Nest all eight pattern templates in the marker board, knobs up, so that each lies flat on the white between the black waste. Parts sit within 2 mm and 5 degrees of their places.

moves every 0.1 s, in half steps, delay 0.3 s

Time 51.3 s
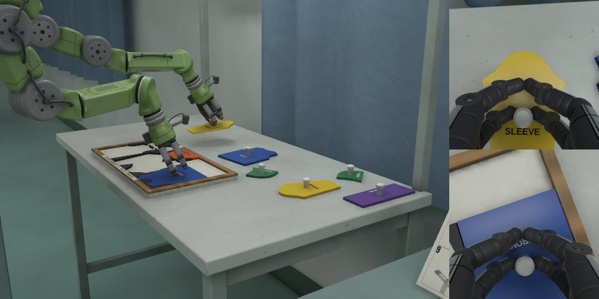C515 R463609600536593508523500403005t518488646i518509646m482517646r482483646e387546538 L487596705546586522543500410000t518506646i518493646m482484646r482514647e392528657

R510476502 L418500410499496504500
R521460506500498500500 L416502409499496504500
R545452512 L417500412499496502500
R570452519501496498500 L417500412497496503500
R591458519501494498500e558504556 L417500412497496503500
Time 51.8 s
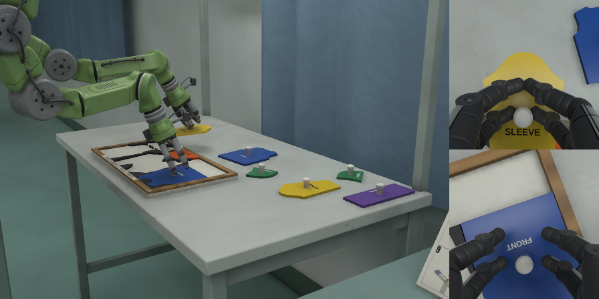C515 R464606600536593508523500403040t518472647i518527647m482528647r482472646e388546539 L466595683543587523546501411000t518506646i518493646m482484646r482514647e370537641

R603468515501494498500e567502555 L417502412499496504500
R611482505501492496500e571498550 L417510412499496504500
R613490493500492496500e571494539 L422516416497496503500
R613496476500492496500e571496528 L436530432e456496497
R611496466501490496500 L451540448499498502500
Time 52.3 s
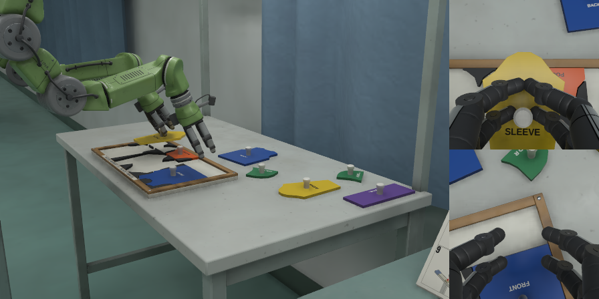C515 R485596604536593510527500404040t518472647i518528647m482528647r482472646e399546550 L445595661541588524550501413000t518506646i518493646m482484646r482514647e346539631

R610500457502488494500 L469542469499498502500
R609500453502488494500 L483536483
R608502450502488494500 L494520493
R606502450502486494500
R604504449502486494500
